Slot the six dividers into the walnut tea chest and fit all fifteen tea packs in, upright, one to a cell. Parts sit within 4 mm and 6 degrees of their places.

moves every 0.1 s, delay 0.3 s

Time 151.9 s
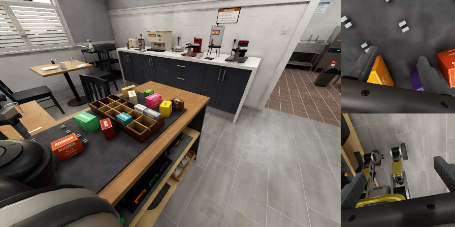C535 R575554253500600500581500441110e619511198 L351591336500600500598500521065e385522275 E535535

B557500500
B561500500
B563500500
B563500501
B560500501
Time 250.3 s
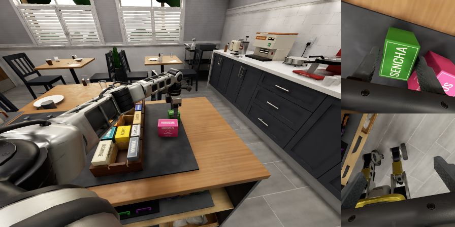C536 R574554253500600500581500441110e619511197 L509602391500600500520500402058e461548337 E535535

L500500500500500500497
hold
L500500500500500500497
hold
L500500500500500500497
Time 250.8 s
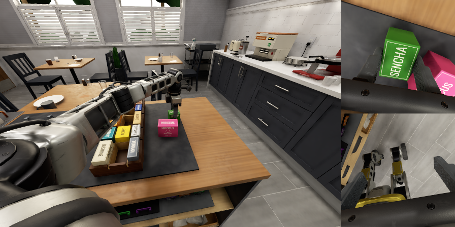C536 R574554253500600500581500441110e619511197 L509601391500600500520500402049e461548337 E535535

hold
L500498500
L500486500
L500471501e498484502
L500457500
L498451500
L490458500500497500500
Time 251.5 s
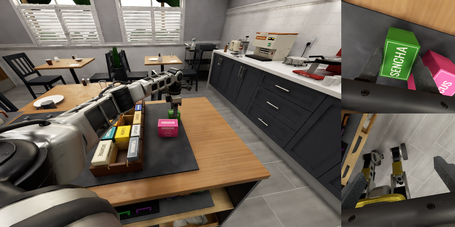C536 R574554253500600500581500441110e619511197 L509599391500600500520500402046e461547337 E535535

L480469501500493500500
L475482501501487500500
L473492501501483499500
L470499501500481499500
L468500502500481499500
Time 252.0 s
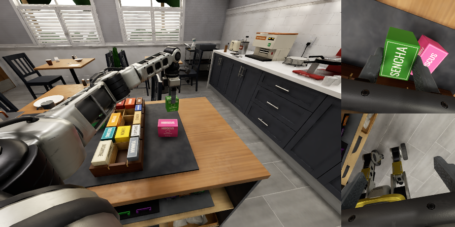C536 R574554253500600500581500441110e619511197 L504578391500600500525500403046e457537338 E535535

L466500502501481500500
L465500501501481500500
L464499501501481500500
L464499502501481499500e473496492
L465500502501481499500e476498492
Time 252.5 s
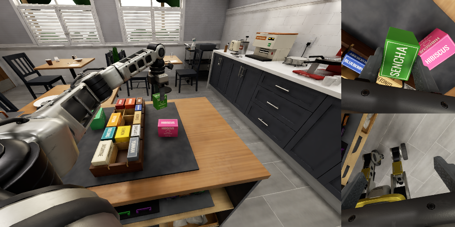C536 R574554253500600500581500441110e619511197 L487576392501600502557501418046e443538337 E535535

L465500502500481499500e478498491
L465500501500481500500e480498491
L464500501501480500500
L464500501501481500500
L465499502501481499500
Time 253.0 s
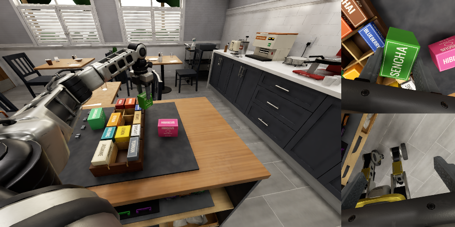C536 R574553253500600500581500441110e619511197 L468575394501600504582501443046e429537332 E535535

L465500502501481499500
L465500502501481500500
L465500502501481500500
L467500501501481499500
L472501501501482499500
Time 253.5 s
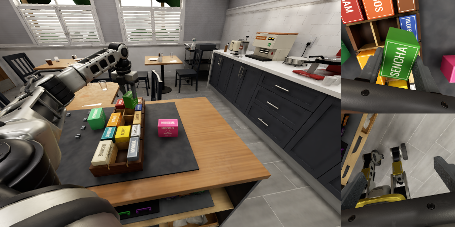C536 R574553253500600500581500441110e619511197 L448575395501600506597501477046e419537327 E535535

L478503501501485500500
L484508501500491500500
L489512500500497500500
L493509500
hold
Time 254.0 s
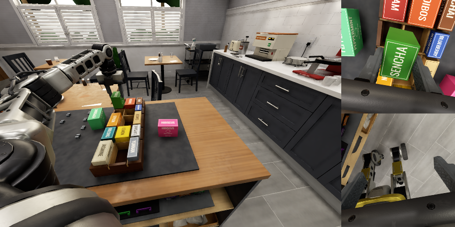C536 R574553253500600500581500441110e619511197 L432576396499600508599500511046e414536323 E535535

hold
hold
hold
L501514500
L501526500
L500522500
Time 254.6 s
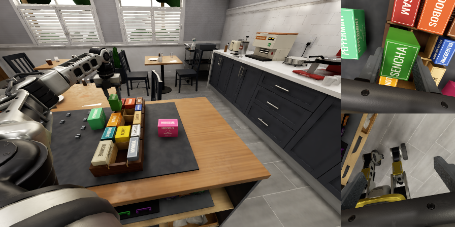C536 R574553253500600500581500441110e619511197 L429579396499600508599500513046e412537322 E535535

L499509499
L499503499
L499503500
L500503499
hold
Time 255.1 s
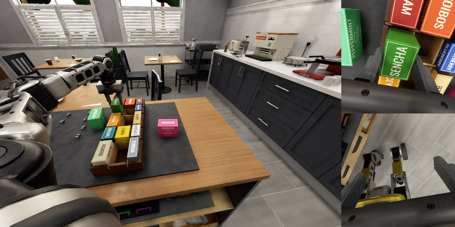C536 R574553253500600500581500441110e619511197 L429588396499600508599500513046e412539322 E535535

L500502499
L500504500499500500500
L500508502496500499500
L501512503495500499500
L501518503495500499500
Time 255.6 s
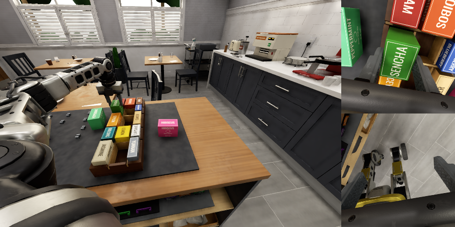C536 R574553253500600500581500441110e619511197 L429589395499600508599500513046e411539321 E535535

L500522501496500500500
L500518501
L500510501
L500504500
hold
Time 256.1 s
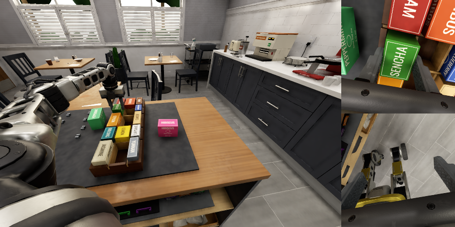C536 R574553253500600500581500441110e619511197 L429597396500600500599500513046e417542325 E535535

hold
L500500500500500500509
hold
hold
hold
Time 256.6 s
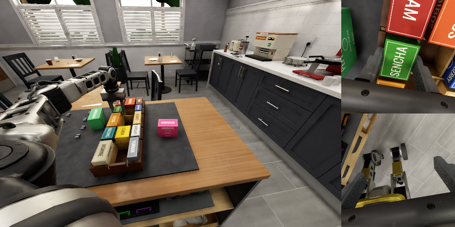C536 R574553253500600500581500441110e619511197 L429600397500600500599500513048e417543325 E535535

L499491499
L497474498
L487469492500500500504
L471480481
L459492474500499500504
L455498472
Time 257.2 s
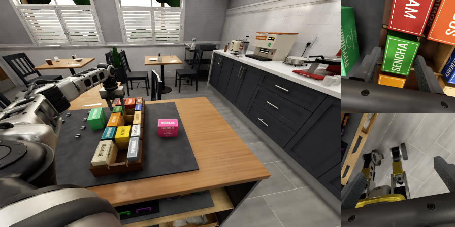C536 R574553253500600500581500441110e619511197 L428595396500600500599500513055e416541325 E535535

L456500471500500500504
L457501471
L456501471499499500504
L455501472e484487473
L456501472500499500504
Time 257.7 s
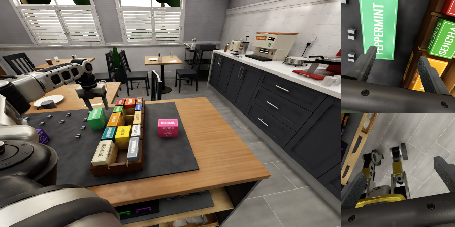C536 R574553253500600500581500441110e619511197 L408589383500600500599500514067e401534311 E535535

L456501472
L456501471
L456501471
L456501472
L456501472500499500500
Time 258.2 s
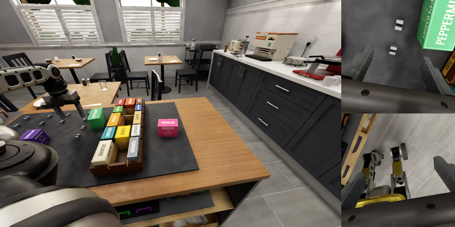C536 R574553253500600500581500441110e619511197 L383590368500600500599500515075e392526297 E535535

L458501473
L461501474
L467501479
L475500484
L485500490
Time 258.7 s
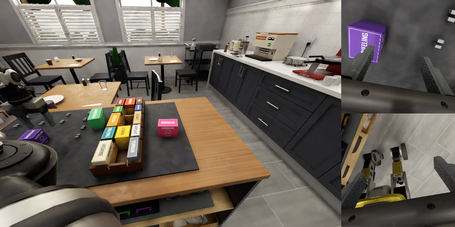C536 R574553253500600500581500441110e619511197 L359590353500600500599500516075e388523288 E535535

hold
hold
hold
hold
L498510508500500500497
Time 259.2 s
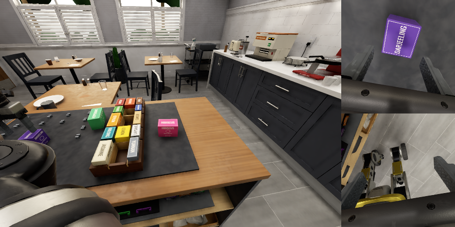C536 R574553253500600500581500441110e619511197 L348591345500600500599500516075e388524286 E535535

L497519515
L498521512500499500497
L499516504
L499508500
hold
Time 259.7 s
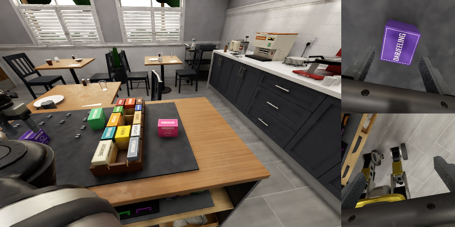C536 R574553253500600500581500441110e619511197 L347595349500600500599500516072e389527292 E535535

hold
L500500500500501500497
hold
L500500500500500500497
hold
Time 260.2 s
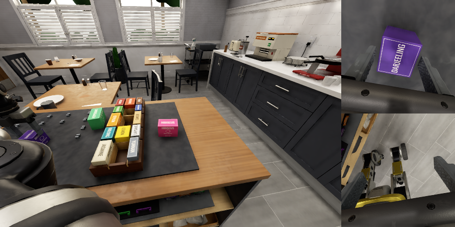C536 R574553253500600500581500441110e619511197 L347599350500600500599500517069e390529294 E535535

L500500500500500500497
hold
L500500500500500500497
hold
L500500500500500500497
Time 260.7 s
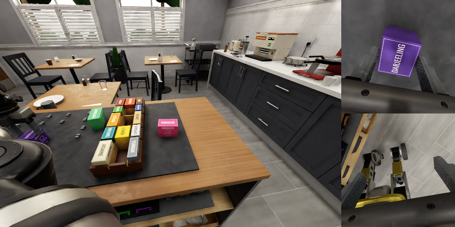C536 R574553253500600500581500441110e619511197 L347599350500600500599500517060e390529294 E535535

hold
L500498500
L500486500
L500471499
L500458499
L503452501
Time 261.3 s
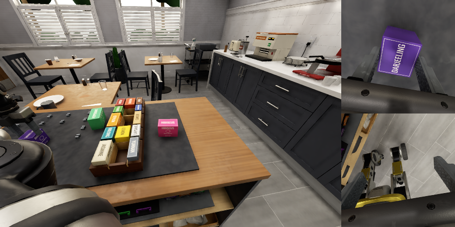C536 R574553253500600500581500441110e619511197 L347598350500600500599500516057e390529294 E535535

L515457508
L528467515
L540482521501500499500
L547494524502500498500
L550499526502501498500
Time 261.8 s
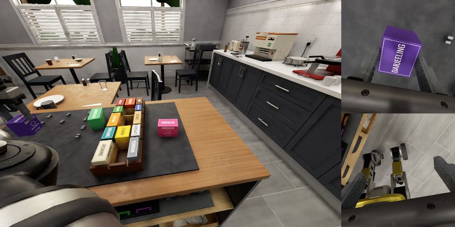C536 R574553253500600500581500441110e619511197 L351576352500600500599500517057e390522291 E535535

L550500526
L550500526501501499500
L549500526502500498500
L549500526502500498500
L550500525
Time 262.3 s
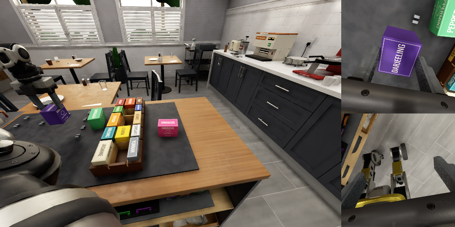C536 R574553253500600500581500441110e619511197 L377573365502600502599498516057e390520292 E535535

L550500525501501499500
L549501526502501498500
L549501526
L549500525502501499500
L550500525502501499500
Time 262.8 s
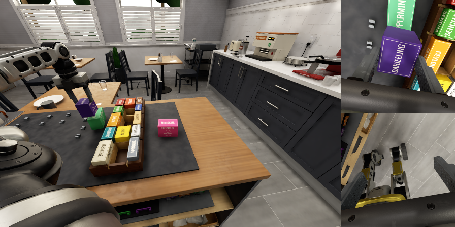C536 R574553253500600500581500441110e619511197 L404573379504600505599495515057e395526303 E535535

L549499525e530518530
L546501524501500498500
L540503522502500498500
L528508515
L516510508
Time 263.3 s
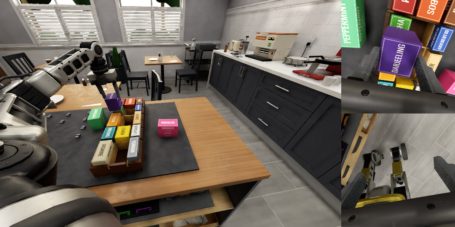C536 R574553253500600500581500441110e619511197 L432573392506600508599493514057e408538319 E535535

L507507503
hold
L500500500
hold
L500502500
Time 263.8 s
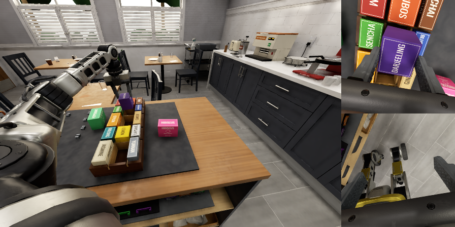C536 R574553253500600500581500441110e619511197 L443577398508599509599491514057e418541326 E535535

L500514500
L499526500
L499522500
L500511500
L500503499
L499502498
L499504499499501501500
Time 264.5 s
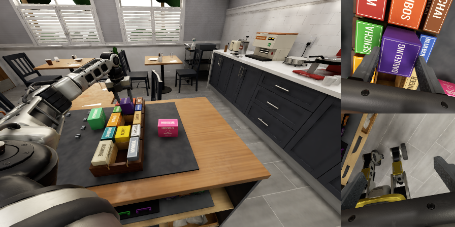C536 R574553253500600500581500441110e619511197 L442585398508599509599491514057e417543325 E535535

L500507501498501502500
L502510503496500503500
L503511504495500504500
L503513503495500504500
L502513502496500503500
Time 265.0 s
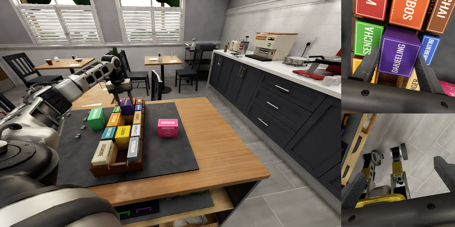C536 R574553253500600500581500441110e619511197 L442587397506600508599493513057e417544325 E535535

L501511501498500502500
L501508501
hold
hold
hold
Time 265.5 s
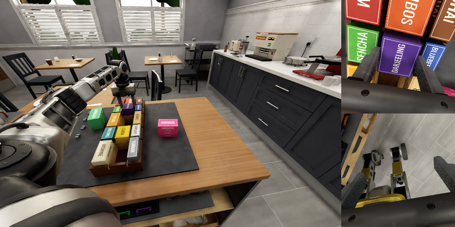C536 R574553253500600500581500441110e619511197 L443594399500600500599500513057e425547329 E535535

L499500500500500500509
hold
hold
hold
L504495498500499500500
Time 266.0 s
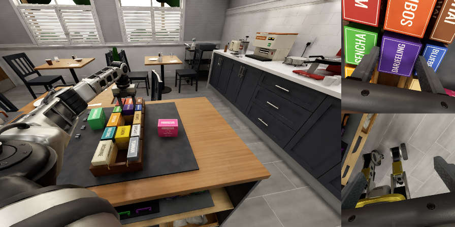C536 R574553253500600500581500441110e619511197 L443595399500600500599500513066e425547329 E535535

L510485495500498500500
L515482492500493500503
L518489491500487500500
L520496490499483500500
L523500489499482500500
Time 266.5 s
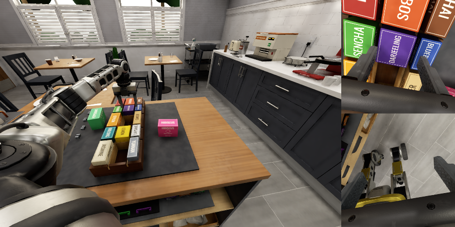C536 R574553253500600500581500441110e619511197 L446591398500600500599500516066e425546329 E535535

L525501487500482500500
L526501487500482500500
L527501487500482500504
L527501487500482499500
L527501487500482499500e504503501
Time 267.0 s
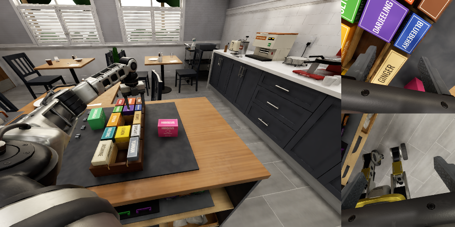C536 R574553253500600500581500441110e619511197 L458589391500600500589500546069e425548329 E535535

L527501487500482500500e506502502
L527500487500482500503
L526501486500481500500
L526501487499481500500
L526501487500482500500
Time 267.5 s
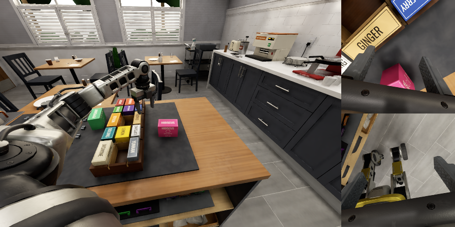C536 R574554253500600500581500441110e619511197 L473590384500600500568500573076e427550330 E535535

L527501487500482500500
L527501487500482499500
L527501487500482499500e512502504
L526501486500482500500e512498505
L525500487500483500500e512499504
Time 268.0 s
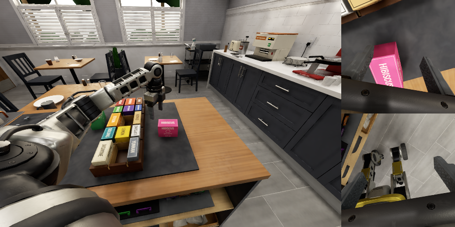C536 R574554253500600500581500441110e619511197 L487590376500600500539500592076e433554331 E535535

L524501489500484500500
L520501491500486500500
L514501493500490500500
L508500495500494500500
hold
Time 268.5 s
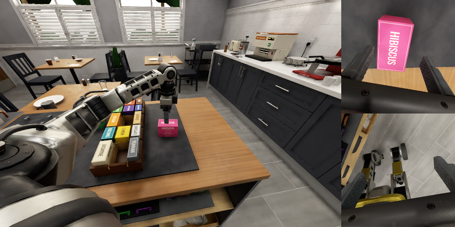C536 R574554253500600500581500441110e619511197 L501591369500600500508500600076e440555333 E535535

L501500500
hold
L500500500
L496505500500500500497
L489515500
L488520500500500499497
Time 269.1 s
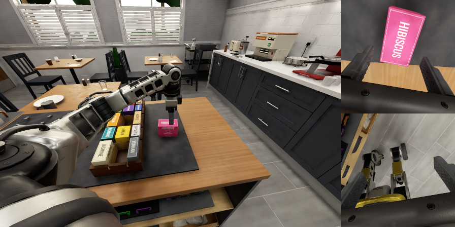C536 R574554253500600500581500441110e619511197 L504591368500600500501500600076e444556333 E535535

L493518500
L498512500500500500497
hold
L500501500
L500500500500500500497
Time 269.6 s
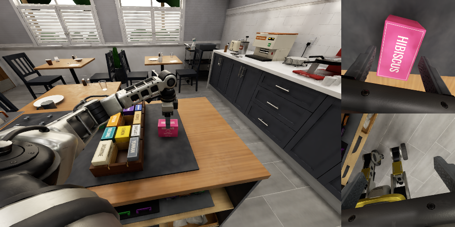C536 R574554253500600500581500441110e619511197 L500598368501600500501500600070e439558332 E535535

hold
L500500500500500500497
hold
L500500500500500500497
hold
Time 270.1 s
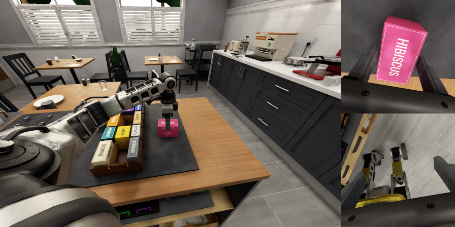C536 R574554253500600500581500441110e619511197 L500599368500600500501500600064e439559331 E535535

L500500500500500500497
hold
L500498500
L500486500
L500472501
L500459500e505483507
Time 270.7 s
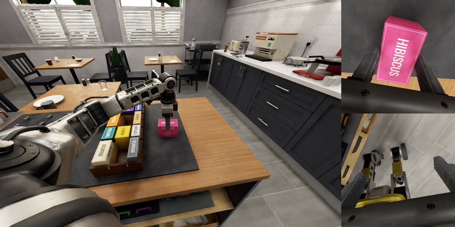C536 R574554253500600500581500441110e619511197 L500599368500600500501500600057e439559331 E535535

L499453499e502474508
L493458494500503500500e492470505
L487467489499506500500e485473501
L485481486499511501500e480478497
L485492487499516501500e479482495
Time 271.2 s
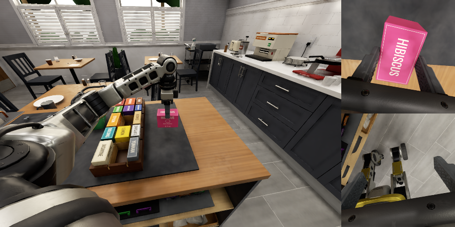C536 R574554253500600500581500441110e619511197 L500581367500600500501500600057e440551334 E535535

L485497486499518501500
L483498485499519501500
L481499483499519501500
L480499482498518500500
L480500482498518501500
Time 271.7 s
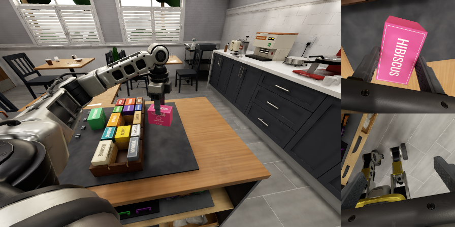C536 R574553253500600500581500441110e619511197 L491573360498600499527501596057e430540332 E535535

L480500482499519501500
L480500482499519501500
L479499482499518501500
L479499482499518501500
L480500482499518501500
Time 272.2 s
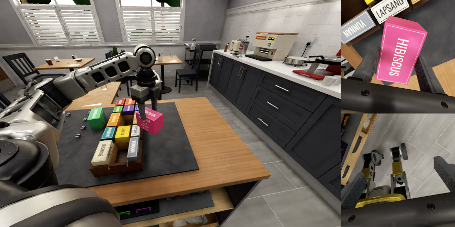C536 R574553253500600500581500441110e619511197 L480573350497600498559503581057e419539327 E535535

L480500482499518501500
L479500482499518501500
L479499482498518501500
L480499482498519501500
L481500483499519501500
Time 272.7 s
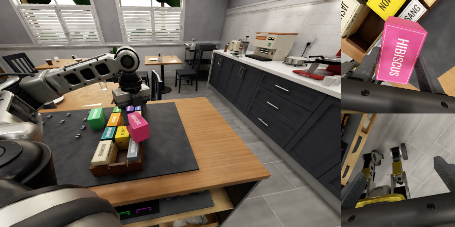C536 R574553253500600500581500441110e619511197 L469573341494600498583506555057e407536318 E535535

L482501484499518501500
L485502487499516501500
L488503490499514501500
L491507492499508500500
L492511493
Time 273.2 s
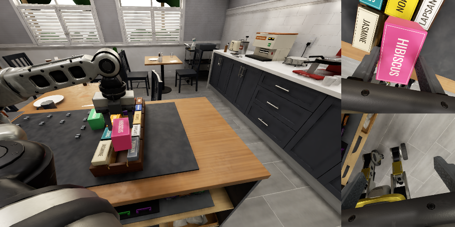C536 R574553253500600500581500441110e619511197 L458573332492600499597508524057e397530306 E535535

L495508496500500500500
hold
hold
L500514500
L500527500
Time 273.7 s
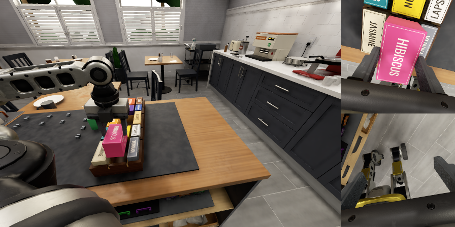C536 R574553253500600500581500441110e619511197 L454577328492600499599508513057e393527299 E535535

L500521499
L501508499
L501503499
L501503499
L501503500
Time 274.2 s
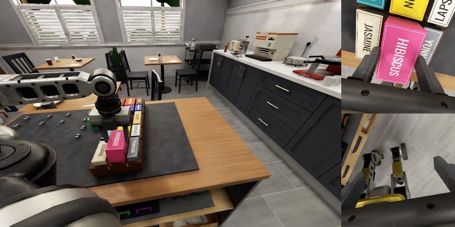C536 R574553253500600500581500441110e619511197 L454585328492600499599509514057e393527299 E535535

hold
L501502500
L500504500500500499500
L498508500500500496500
L496511500501500495500
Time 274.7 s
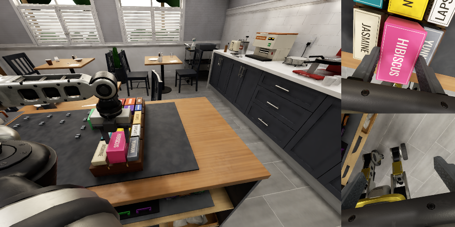C536 R574553253500600500581500441110e619511197 L454587328492600499599508514057e393527299 E535535

L496513500501500495500
L498513500501500496500
L499511500
L499507499
L500503500
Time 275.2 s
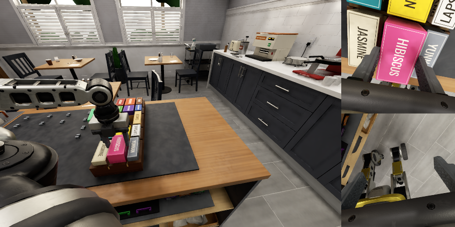C536 R574553253500600500581500441110e619511197 L453592328499600500599501514057e391525295 E535535

L500501500
hold
hold
L500500500500500500509
hold
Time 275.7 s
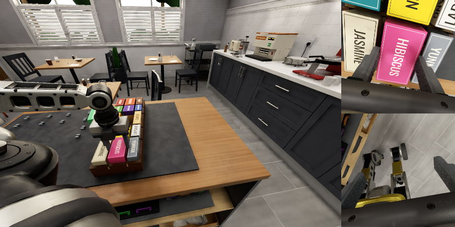C536 R574553253500600500581500441110e619511197 L453595328500600500599500514057e391524295 E535535

hold
hold
L499498501
L492489508
L484481517500499500504
